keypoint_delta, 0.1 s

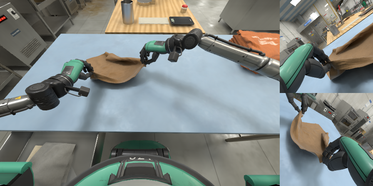R 30 326 383, -28 95 13, -82 -31 48, 0, tips 17 45 121, 21 59 125, 4 59 124, -13 55 122, -28 57 109. L -242 337 323, 6 83 55, -5 56 -83, 0, tips 16 -43 122, 21 -58 125, 4 -56 124, -13 -53 122, -27 -55 109. Base. Head 0 48. Camera 1227, 0 85 52, 100 0 0

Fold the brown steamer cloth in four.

R511487497497499502491495507t500507497i500493498m499498499r500500500l500500500 L505485506503499501503499501t500491496i499508497m500502499r500500500l500500500 B500500500
